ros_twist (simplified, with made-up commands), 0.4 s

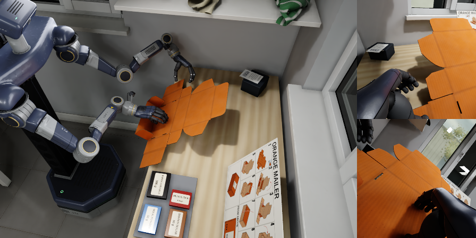R 563 92 817, 63 2 -78, 78 0 63, 62, tips 14 9 125, 21 85 126, 4 85 125, -12 86 122, -28 88 109. L 634 338 894, 4 -61 -80, -100 0 -5, 62, tips 15 -8 124, 21 -85 125, 4 -85 125, -12 -86 122, -28 -88 109. Base. Camera 854 -753 1872, -15 63 -76, 98 21 -1

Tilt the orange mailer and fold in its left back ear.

right_twist: {linear: {x: -0.002, y: 0.000, z: -0.001}, angular: {x: -0.01, y: -0.18, z: 0.02}}
right_gripper: {position: 0.062}
right_thumb: {thumb_x: 0.003, thumb_y: 0.002, thumb_z: -0.001}
right_index: {index_x: 0.000, index_y: 0.000, index_z: -0.003}
right_middle: {middle_x: 0.002, middle_y: -0.002, middle_z: -0.001}
right_ring: {ring_x: 0.000, ring_y: 0.000, ring_z: 0.000}
right_little: {little_x: 0.000, little_y: 0.000, little_z: 0.000}
left_twist: {linear: {x: 0.007, y: -0.020, z: -0.036}, angular: {x: -0.09, y: 0.00, z: 0.00}}
left_gripper: {position: 0.063}
left_thumb: {thumb_x: 0.000, thumb_y: 0.000, thumb_z: 0.000}
left_index: {index_x: 0.000, index_y: 0.000, index_z: 0.000}
left_middle: {middle_x: 0.000, middle_y: 0.000, middle_z: 0.000}
left_ring: {ring_x: 0.000, ring_y: 0.000, ring_z: 0.000}
left_little: {little_x: 0.000, little_y: 0.000, little_z: 0.000}
cmd_vel: {linear: {x: 0.000, y: 0.000}, angular: {z: 0.000}}
